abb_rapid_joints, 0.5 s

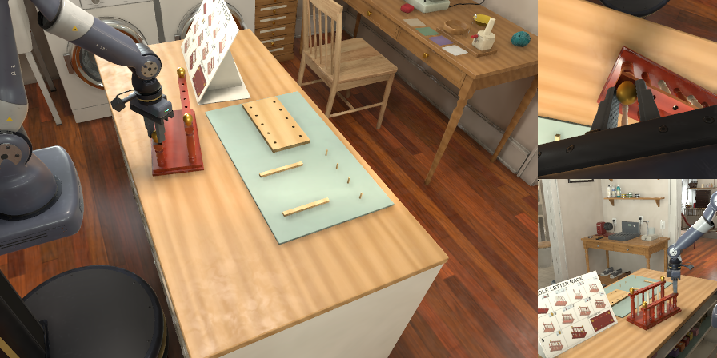R joints -12 25 109 0 46 159, 401 71 134, 0 -1 -100, -54 84 0, 25. Torso joints 575. Base. Camera 288 -871 891, 31 63 -71, 91 -40 4
MoveAbsJ [-11.7,25.3,108.8,-0.3,46.2,159.4], vmax, fine, tool0;
g_MoveTo 24.7;
Set_torso [575.3];
Set_base [0.0,0.0,0.0];

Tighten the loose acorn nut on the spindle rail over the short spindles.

MoveAbsJ [-11.6,25.3,108.8,-0.2,46.0,164.0], vmax, fine, tool0;
g_MoveTo 39.7;
Set_base [0.0,0.1,0.0];
